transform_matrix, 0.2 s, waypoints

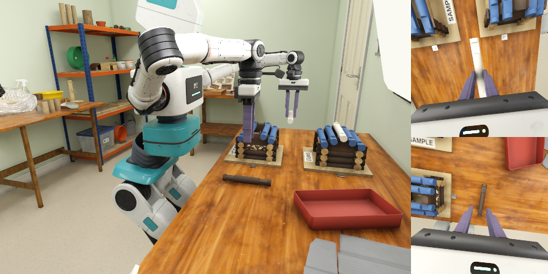R 389 -207 159, 0 0 -100, -3 -100 0, 40. L 526 283 131, 0 -1 -100, -100 3 0, 23. Base. Camera 489 -1011 404, -28 92 -29, 96 28 -2
right matrix: 0.999 -0.033 -0.004 0.389 -0.033 -0.999 0.004 -0.207 -0.004 -0.004 -1.000 0.159; gripper: 0.040
left matrix: -0.030 -1.000 -0.005 0.526 -0.999 0.030 -0.010 0.283 0.010 0.005 -1.000 0.131; gripper: 0.023
base: 0.000 0.000 0.000

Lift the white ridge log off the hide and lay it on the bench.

right matrix: 0.999 -0.033 -0.005 0.389 -0.033 -0.999 0.003 -0.207 -0.005 -0.003 -1.000 0.159
left matrix: -0.030 -1.000 0.001 0.539 -1.000 0.030 -0.005 0.304 0.005 -0.001 -1.000 0.093; gripper: 0.017
